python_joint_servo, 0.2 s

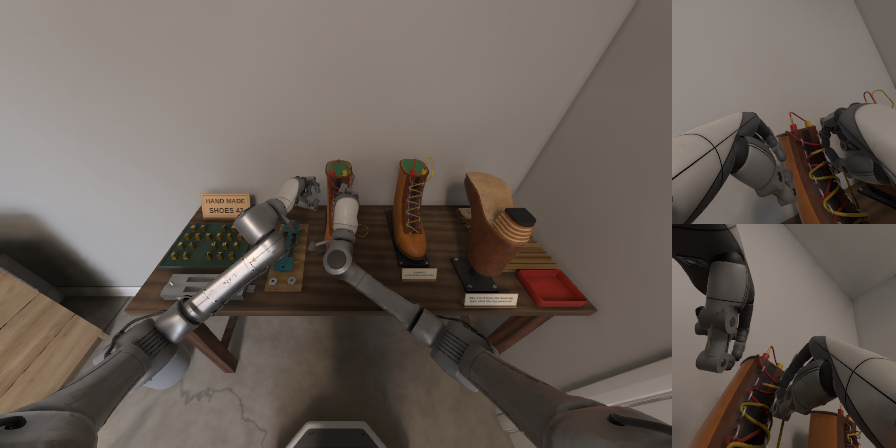R joints 33 11 -45 81 -85 -62 104, 727 -29 204, 97 -12 -21, 19 -10 98, 0, tips 18 44 123, 20 58 125, 7 49 67, -11 46 61. L joints 30 30 -36 106 1 -29 62, 722 57 200, 54 -58 -61, -70 9 -71, 5, tips 17 -35 122, 18 -67 124, 7 -47 80, -11 -43 71. Torso joints 665. Base. Head 0 42. Camera 139 0 610, 74 0 -67, 0 -100 0
right.servo_j([0.569, 0.196, -0.788, 1.409, -1.490, -1.074, 1.817])
right.gripper.move(0.000)
right.move_thumb(0.018, 0.044, 0.123)
right.move_index(0.020, 0.058, 0.125)
right.move_middle(0.007, 0.049, 0.067)
right.move_ring(-0.011, 0.046, 0.061)
left.servo_j([0.532, 0.520, -0.626, 1.854, 0.013, -0.510, 1.076])
left.gripper.move(0.005)
left.move_thumb(0.017, -0.035, 0.122)
left.move_index(0.018, -0.067, 0.124)
left.move_middle(0.007, -0.047, 0.080)
left.move_ring(-0.011, -0.043, 0.071)
torso.move(0.665)
base.move(0.000, 0.000, 0.000)
head.move(0.000, 0.732)

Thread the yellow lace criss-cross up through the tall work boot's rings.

right.servo_j([0.586, 0.143, -0.771, 1.356, -1.509, -1.137, 1.774])
right.move_thumb(0.019, 0.051, 0.120)
right.move_index(0.021, 0.051, 0.121)
left.servo_j([0.525, 0.503, -0.617, 1.822, -0.011, -0.448, 1.054])
left.move_thumb(0.018, -0.035, 0.123)
left.move_index(0.018, -0.066, 0.124)
left.move_middle(0.007, -0.046, 0.079)
